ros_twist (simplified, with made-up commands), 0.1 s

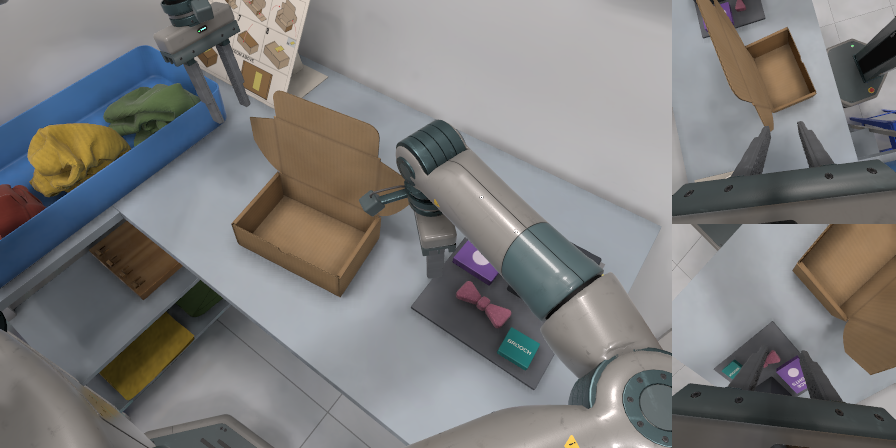R 601 -244 146, 14 -7 -99, 79 60 7, 60. L 626 193 250, -2 -26 -97, -98 21 -3, 50. Base. Camera 157 -362 828, 49 34 -81, 54 -84 -3

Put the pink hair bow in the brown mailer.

right_twist: {linear: {x: 0.044, y: -0.155, z: -0.025}, angular: {x: 0.18, y: 0.15, z: -1.10}}
right_gripper: {position: 0.060}
left_twist: {linear: {x: 0.092, y: 0.035, z: -0.002}, angular: {x: -0.20, y: 0.05, z: 0.61}}
left_gripper: {position: 0.050}
cmd_vel: {linear: {x: 0.000, y: 0.000}, angular: {z: 0.00}}
